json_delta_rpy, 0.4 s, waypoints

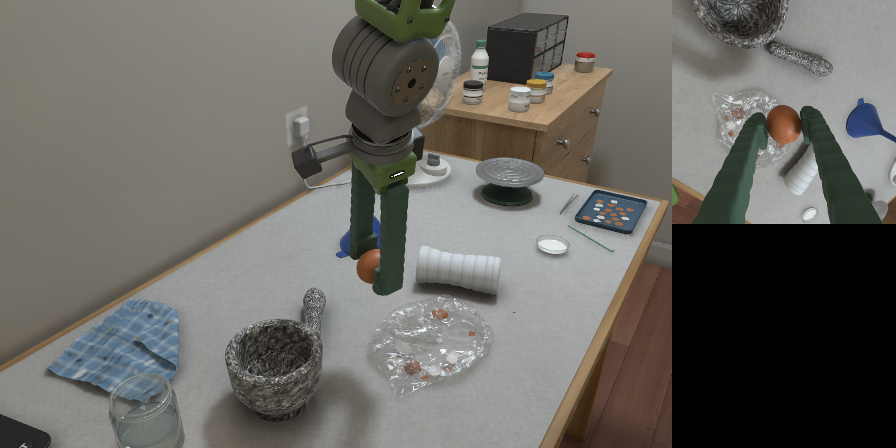R 595 201 174, 34 -15 -93, 94 8 33, 45. Camera 11 508 592, 81 -35 -48, -41 -91 -3

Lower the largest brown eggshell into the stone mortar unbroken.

{"arm": {"position": {"x": -6.8, "y": 128.0, "z": 0.6}, "rotation": {"roll": 7.8, "pitch": -12.7, "yaw": -23.8}}}
